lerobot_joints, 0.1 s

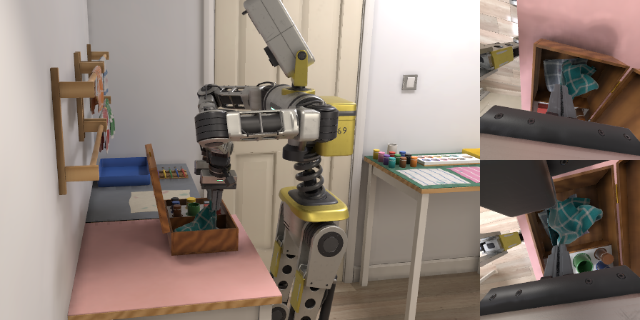R joints 86 55 -114 136 66 -63 -4, 285 -144 143, 5 19 -98, 100 0 5, 2. L joints 91 7 -114 115 73 -59 23, 285 -56 138, 5 -19 -98, 100 0 5, 2. Torso joints 485. Base. Camera 572 1535 716, -22 -94 -25, -98 22 2
{"right_j1.pos": 85.8, "right_j2.pos": 54.6, "right_j3.pos": -113.7, "right_j4.pos": 136.5, "right_j5.pos": 66.0, "right_j6.pos": -62.7, "right_j7.pos": -4.0, "right_grip.pos": 2, "left_j1.pos": 90.9, "left_j2.pos": 6.8, "left_j3.pos": -114.4, "left_j4.pos": 115.2, "left_j5.pos": 72.5, "left_j6.pos": -58.7, "left_j7.pos": 23.0, "left_grip.pos": 2, "t1.pos": 485.1, "forward.pos": 0.0, "left.pos": 0.0, "turn_left.pos": 0.0}

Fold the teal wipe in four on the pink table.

{"right_j1.pos": 84.1, "right_j2.pos": 54.4, "right_j3.pos": -114.5, "right_j4.pos": 136.0, "right_j5.pos": 65.0, "right_j6.pos": -61.8, "right_j7.pos": -3.8, "right_grip.pos": 4, "left_j1.pos": 89.3, "left_j2.pos": 6.7, "left_j3.pos": -115.2, "left_j4.pos": 114.7, "left_j5.pos": 71.7, "left_j6.pos": -57.9, "left_j7.pos": 23.1, "left_grip.pos": 0, "t1.pos": 485.4, "forward.pos": -0.2, "left.pos": -0.1, "turn_left.pos": 0.0}
